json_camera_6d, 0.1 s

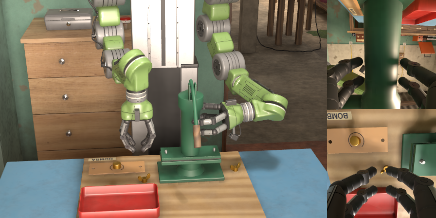R -76 108 1576, 1 91 41, 100 -4 6, 15, tips 19 -15 147, 18 16 146, -18 15 146, -18 -15 146. L 92 37 1583, -98 17 -12, 18 40 -90, 61, tips 19 38 147, 18 -39 146, -18 -39 147, -18 39 147. Base. Camera 864, -1 -91 -40
{"right": {"position": [-0.076, 0.108, 1.576], "rotation": [-0.067, -0.404, 0.912, 0.998, -0.039, 0.057], "gripper": 0.015, "thumb": [0.019, -0.015, 0.147], "index": [0.018, 0.016, 0.146], "middle": [-0.018, 0.015, 0.146], "ring": [-0.018, -0.015, 0.146]}, "left": {"position": [0.092, 0.037, 1.583], "rotation": [0.106, 0.903, 0.417, 0.176, 0.396, -0.901], "gripper": 0.061, "thumb": [0.019, 0.038, 0.147], "index": [0.018, -0.039, 0.146], "middle": [-0.018, -0.039, 0.147], "ring": [-0.018, 0.039, 0.147]}, "base": [0.000, 0.000, 0.000]}

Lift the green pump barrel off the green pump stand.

{"right": {"position": [-0.076, 0.107, 1.576], "rotation": [-0.068, -0.404, 0.912, 0.998, -0.039, 0.057], "gripper": 0.015, "thumb": [0.019, -0.015, 0.147], "index": [0.018, 0.016, 0.146], "middle": [-0.018, 0.014, 0.146], "ring": [-0.018, -0.016, 0.147]}, "left": {"position": [0.088, 0.038, 1.584], "rotation": [0.104, 0.902, 0.418, 0.178, 0.397, -0.900], "gripper": 0.052, "thumb": [0.019, 0.033, 0.147], "index": [0.018, -0.034, 0.146], "middle": [-0.018, -0.034, 0.147], "ring": [-0.018, 0.034, 0.147]}, "base": [0.000, 0.000, 0.000]}
